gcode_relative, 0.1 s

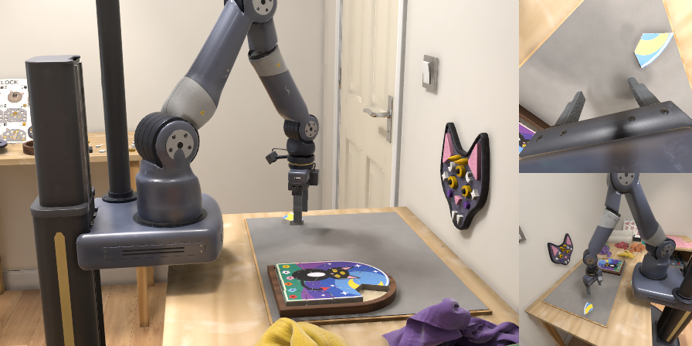R 389 176 73, 0 -1 -100, 34 94 -1, 82. Base. Camera 89 -1400 611, 12 96 -26, 99 -13 -1

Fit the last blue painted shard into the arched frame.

G91 G1 X-0.6 Y24.9 Z-2.9 A0.0 B0.0 C4.0 S81.7
